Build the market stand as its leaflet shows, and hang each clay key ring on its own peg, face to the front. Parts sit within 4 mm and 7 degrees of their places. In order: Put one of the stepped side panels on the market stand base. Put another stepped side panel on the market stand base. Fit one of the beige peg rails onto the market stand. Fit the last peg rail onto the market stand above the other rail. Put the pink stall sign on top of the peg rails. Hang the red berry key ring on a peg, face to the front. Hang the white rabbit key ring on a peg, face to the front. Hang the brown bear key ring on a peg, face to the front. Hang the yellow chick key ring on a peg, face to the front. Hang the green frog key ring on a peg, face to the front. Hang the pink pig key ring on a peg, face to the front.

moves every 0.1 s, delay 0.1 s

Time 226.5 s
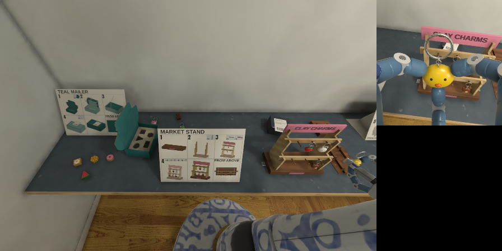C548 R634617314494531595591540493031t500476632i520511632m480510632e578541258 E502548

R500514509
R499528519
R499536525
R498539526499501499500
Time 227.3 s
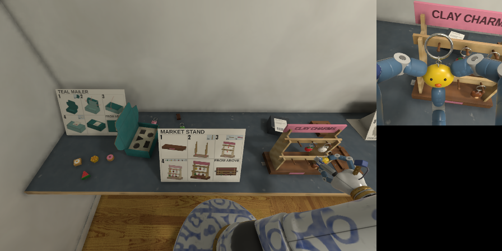C548 R633641330494531595592539492031t500476632i520511632m480510632e594552265 E502548

R498536524500501499500
R499532521
R499527518499501499500
R500521514
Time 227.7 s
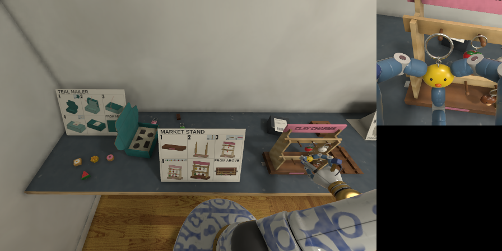C548 R632659342495532595592538492031t500476632i520511632m480510632e603563271 E502548

R500511508
hold
hold
hold
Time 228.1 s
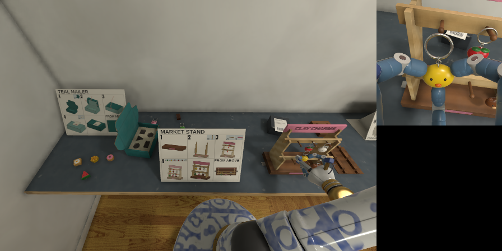C548 R632663345496532595592537491031t500476632i520511632m480510632e606567273 E502548

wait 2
R500501509
R500503517499500499500
R500504519
R500503517
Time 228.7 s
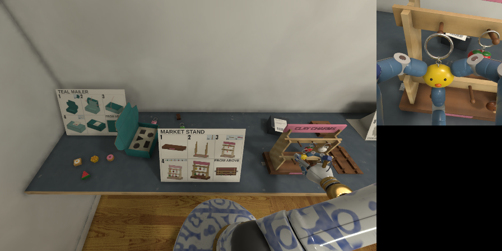C548 R632664349496533594593537491031t500476632i520511632m480510632e606568275 E502548

R500502514
R500502512
R500502510
R500502508m503499499
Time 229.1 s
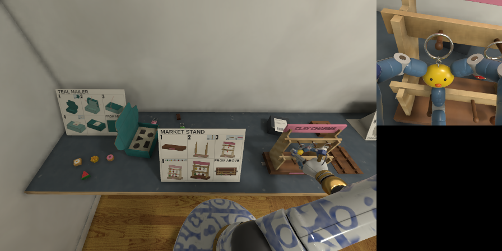C548 R633665355496533594593536491031t500476632i520511632m480510632e606570279 E502548

R500503505
R500504502
hold
hold
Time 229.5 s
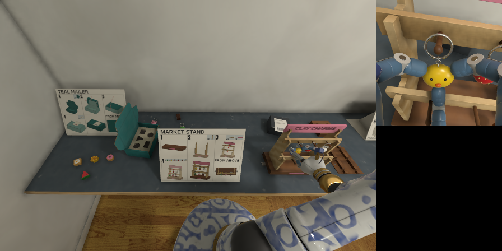C548 R633667358496533594593536491031t500476632i520511632m480511633e607571280 E502548

Ri498498499m503499499
R500500500t500501500
hold
hold
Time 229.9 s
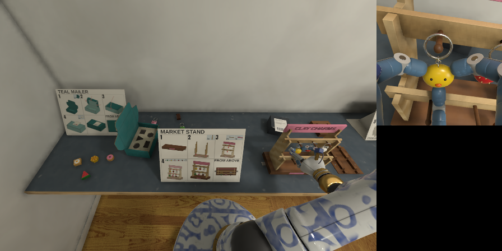C548 R633667358497533594593536491031t500475632i521511632m480511633e607571280 E502548

R500502499
R500503499i499499499m502499499
R500502499t500501499i499500499
Rm501500499
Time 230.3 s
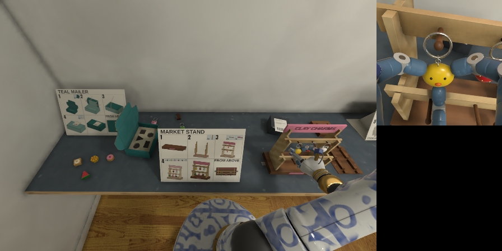C548 R633668358497533594593536491031t500475633i521511632m481511633e607572280 E502548

hold
Rt500501500i498500500
Ri499500500m500500501
Rt500501500m500500501
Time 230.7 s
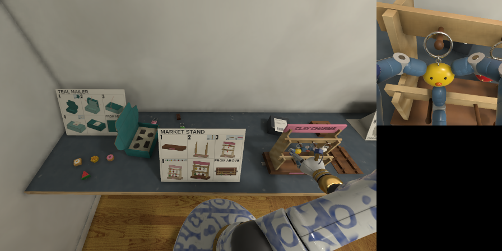C548 R633668357497533594593536491032t500475632i522511632m481511632e607572280 E502548

Rt500499500i500500499m499500500
Ri501501500m499501500
Rt500498500i502501500m498501500
Rt500498500m497502500
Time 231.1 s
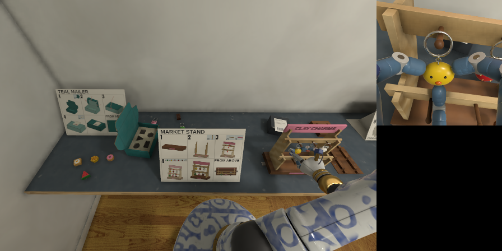C548 R633668357497533594593536491034t500474633i523511632m481511633e607572280 E502548

Ri501501500m496502500
hold
Ri500501500
Ri500501500
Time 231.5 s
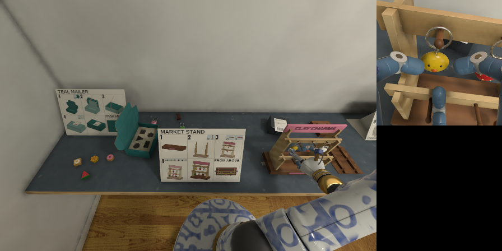C548 R633668357497533594593536491039t500472633i524513633m477513633e607572280 E502548

hold
Rt500501500
hold
hold
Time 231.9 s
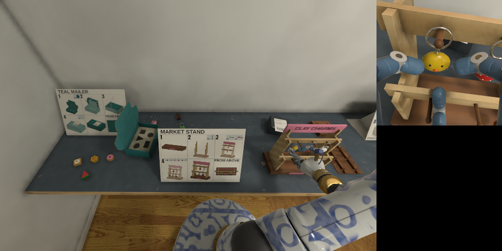C548 R633668357497533594593536491039t500472633i524513633m476513633e607572280 E502548

R500497492t500499500i501501500m499501500
R500494483t500496500i504503500m496502500
R499489474503501502500
R498484468505502504500m497502500
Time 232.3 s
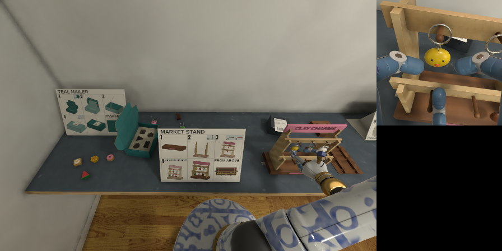C548 R632666352497533594593537490043t500470633i526515633m474514633e607571278 E502548

R498481466507503506500
R498479467508503507500
R498481471507503506500e499494476
R498485477506502504500
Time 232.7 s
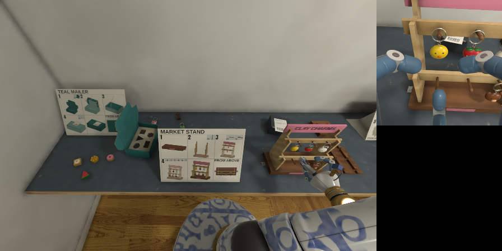C548 R632657338500523597588546490048t500469633i528516633m472516633e606566268 E502548

R499491487504501502500
R500497496502500501500
R500500500
hold
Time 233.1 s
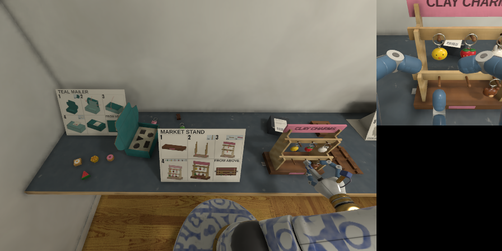C548 R631654333501518598587549490048t500469633i528516633m472516633e606565263 E502548

hold
hold
R500502504499501507500
R500504508498502514500
R500505510498502517500
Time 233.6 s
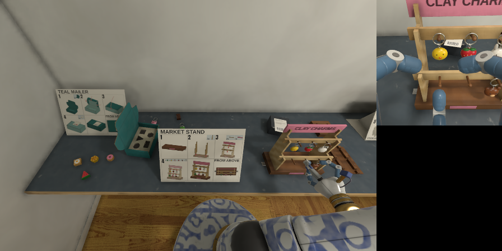C548 R631655333500519598585552490048t500469633i528516633m472516633e606565263 E502548

R500504509499503517500
R500504509499503516500
R499504509498502516500
R500504509498502516500
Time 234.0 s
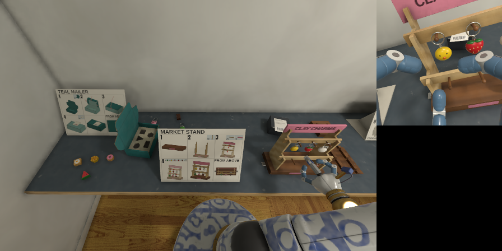C548 R631657338499520598568572486048t500469633i528516633m472516633e607567266 E502548

R500504509498503516500
R500505509498503516500
R500504509499502516500
R500504509499502517500
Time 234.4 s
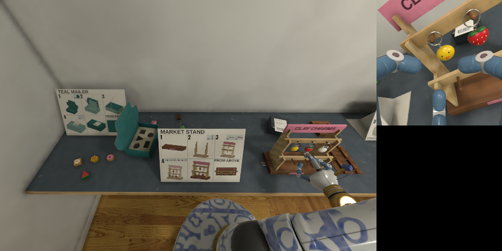C548 R631659342497523597547586481048t500469633i528516633m472516633e607568268 E502548

R500504509498503516500
R500504509498503516500
R500505509498503516500
R500505508498502516500
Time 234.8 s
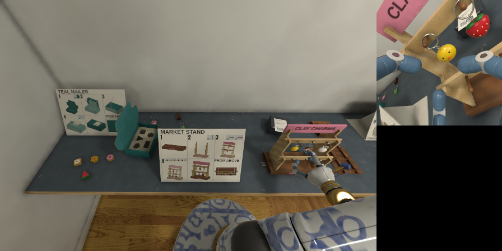C548 R631661346495524597523595478048t500469633i528516633m472516633e608570270 E502548

R500504508499502515500
R500502505499502509500
hold
hold
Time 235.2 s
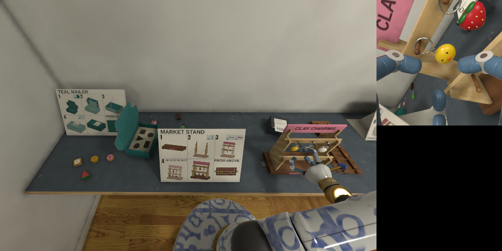C548 R631663349493524597502597476048t500469633i528516633m472516633e609572272 E502548

Rt500491505i492495504m508495504
Rt500475510
Rt500475509i492495504
Rt500481505i498499504m501499504
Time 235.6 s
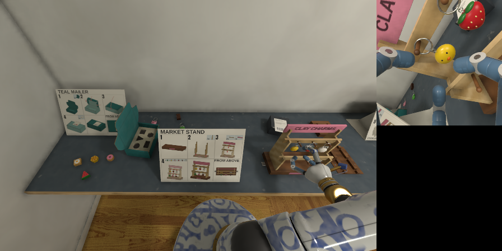C548 R631663349493525597502597476047t500460638i524514636m477513636e609572272 E502548

Rt500490503i502501505m498501505
Ri504502505m497502505
Rt500496502i505503505m496503505
Rt500494502i505503505m495503505
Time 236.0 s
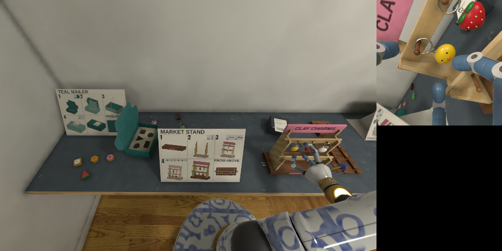C548 R631663349493525597502597476060t500439645i523513641m477513641e609572272 E502548

Rt500492501i505503504m495503504
Rt500494501
hold
hold
R500500505t500498500
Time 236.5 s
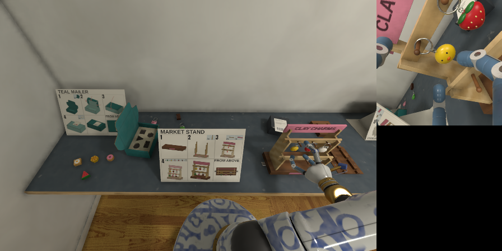C548 R631663349493525597502597476075t500431647i529517647m471517646e609572272 E502548

R499500510501500501500t500497500
R499501512
R500501512t500498500
R500501511
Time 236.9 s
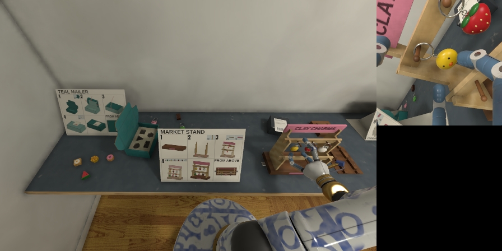C548 R631663353493524597501597476077t500428647i529517647m471517646e609573273 E502548

R500501510t500499500
R500501509
R500501508
R500501507
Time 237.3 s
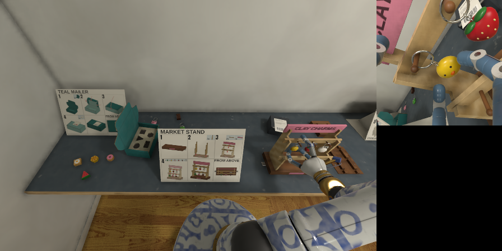C548 R631664358493524597501597476078t500427647i529517647m471517646e610574276 E502548

R500501506
R500501504
R500500502
hold
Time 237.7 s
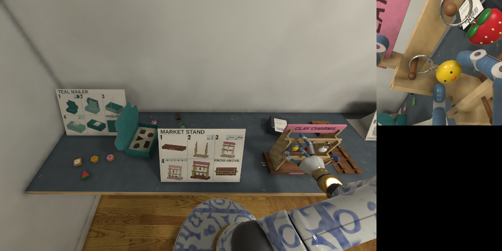C548 R631664360493524597501597476078t500427647i529517647m471517646e610575277 E502548

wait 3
Ri497499501m503499501
hold
Ri497498500m503498500
Ri496497500m504497500
Ri496497499m504497499
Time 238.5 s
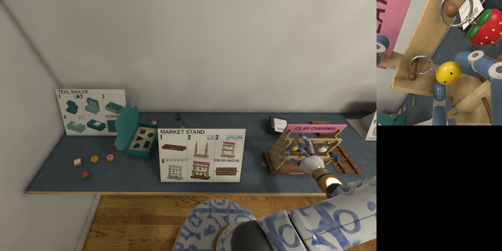C548 R631664360493524597501597476074t500427647i527516648m473516647e610575277 E502548

Ri496498500
Ri495498499m505498499
Ri494498498
Ri493499498m506500499
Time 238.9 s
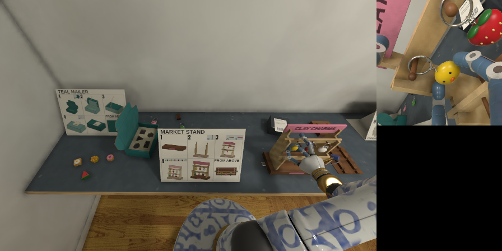C548 R631664360493524597501597476071t500427647i525514648m475513647e610575277 E502548

Ri492500498m506500499
Rm507501499
Rm508501498
hold
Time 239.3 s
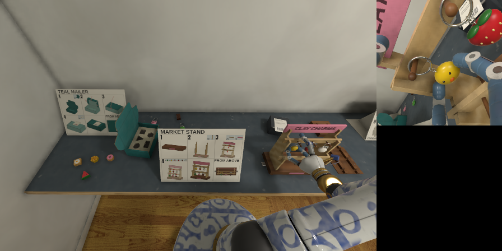C548 R631664360493524597501597476071t500427647i524514647m475514648e610575277 E502548

R500500501
R500500501500501500500
R500500500500502500500
R500499498500503500500
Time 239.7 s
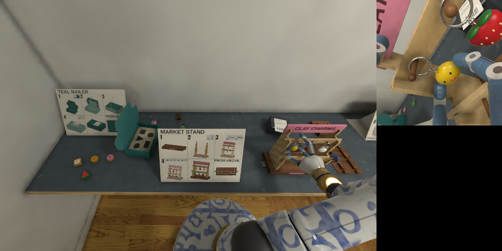C548 R631664360494524597501597476071t500427647i524514647m476515648e610575277 E502548

R500499498500504500500
R499500498500504500500
R499500498500504500500
R499499498500504500500
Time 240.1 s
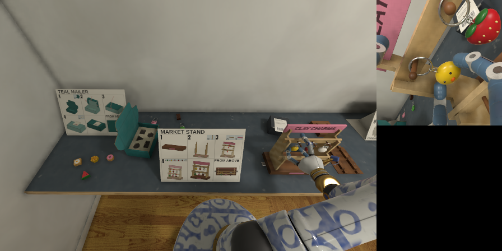C548 R631664359499524597500597476071t500427647i524514647m476516648e609574277 E502548

R500499499
hold
hold
hold
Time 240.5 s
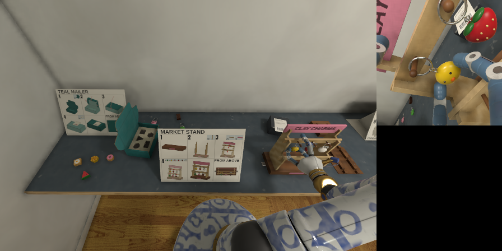C548 R631664359502524597499597476071t500427647i524514647m476516648e609573276 E502548

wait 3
R501500499
R501501499
hold
hold
Ri504502500m496502500
Ri503502500m497502500
hold
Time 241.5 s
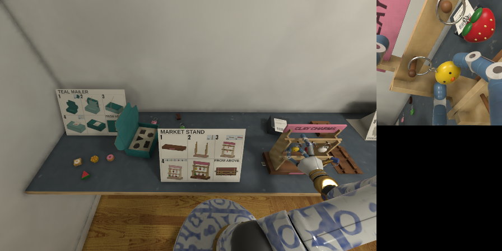C548 R632664359502523597499597477072t500427647i525514647m475516647e609573276 E502548

Ri503502500m497502500
Ri503502499m497501499
Rm497501499
Ri502501499
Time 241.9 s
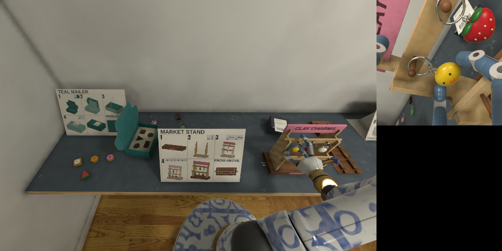C548 R632664359502524597499597476078t500427647i529517647m472518647e609573276 E502548

hold
Rm499500500
hold
hold
R500498491
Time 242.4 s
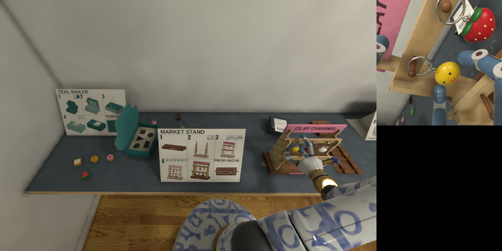C548 R632664359502524597499597476080t500427647i530518646m470518647e609573276 E502548

R500497481
R500496473
R499495470
R500497481500499500500
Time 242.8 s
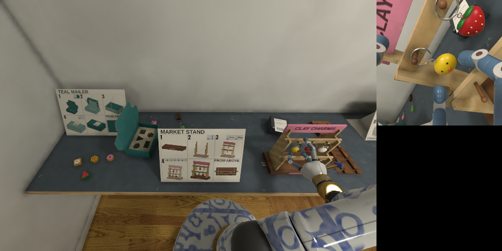C548 R632663351503524597499597476080t500427647i530518646m469518647e609571273 E502548

R500499494
hold
hold
R500498496500499493500t500513500i505503497m495502497
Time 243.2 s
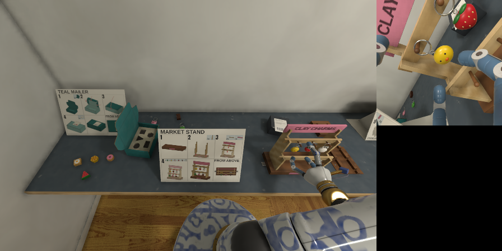C548 R631662346502524597499597476080t500427647i531518646m469518647e608570270 E502548

R500496493501497486500t500519500i500500490m500500490
R500496492501496483500t500521500i496498487m504498487
R500496492501497483500t500516500i499499494m503498492
R499495493501497484500t500512499i498499494m502498494
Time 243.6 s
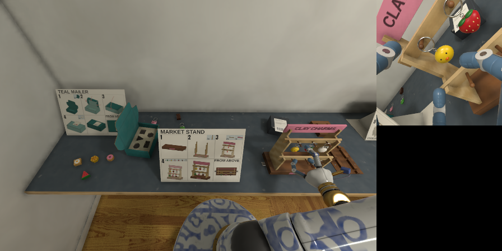C548 R631661344502523597517596477067t500444647i530517638m470518638e608569269 E502548

R499495493501496484500t500512494
R500496493501496483500t500512490i498499497
R500496492501497483500t500511488
R500496492501497484500t500510494i496498499m504498499
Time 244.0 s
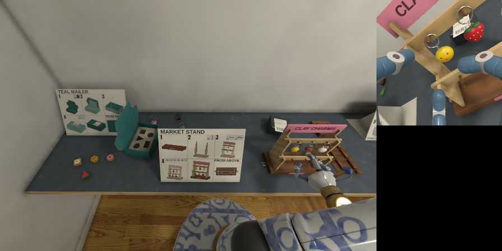C548 R631659341503521598539590480054t500458644i528516633m472516633e607568268 E502548

R499496492501496484500t500511499i488493494m512493494
R500496493501496484500t500498502i501500500m500501500e500499493
R500496493501497484500t500498497
R499495492501497484500m493504503
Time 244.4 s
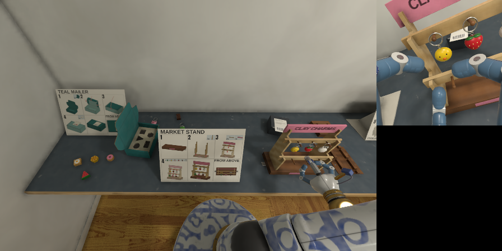C548 R631657337503519598564575484035t500472637i521512629m479512629e607567266 E502548

R499495492501496484500
R500496492501496484500
R501496493501497485500
R500497496501498490500
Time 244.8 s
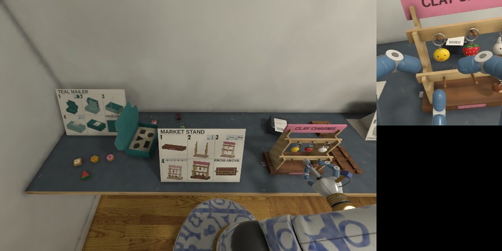C548 R631655333502517598582557489047t500468633i527515632m473516632e606566264 E502548

hold
hold
hold
R500500486
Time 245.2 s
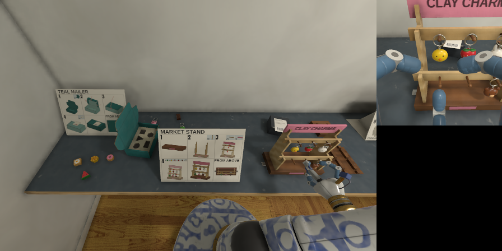C548 R631654332502516599587549491048t500468633i528515632m473516632e606566263 E502548

R500500473
R500499471
R500500477
R500500487
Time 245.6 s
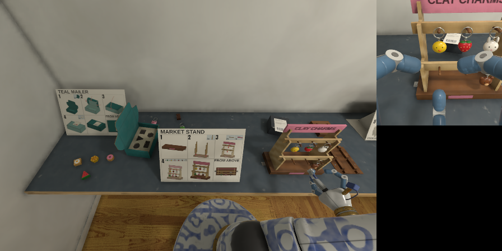C548 R631654322502516599586549490048t500468633i528516632m473516632e606566259 E502548

hold
hold
hold
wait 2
B506502500
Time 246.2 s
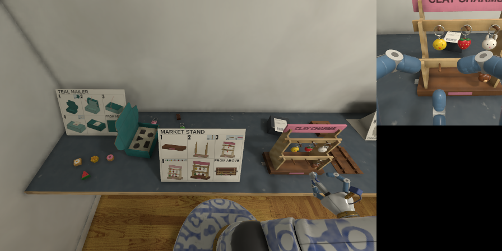C548 R631654320501516599586549491048t500468633i528516632m473516632e606566258 E502548

B517505501
B527508502
B534510503
B537511504
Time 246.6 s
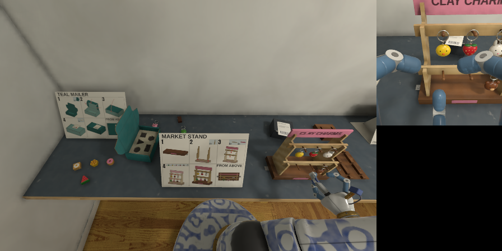C548 R631654320501516599586549491048t500468633i528516632m473516632e607566255 E502548

B537511503
B532509502
B524507502
B513504502
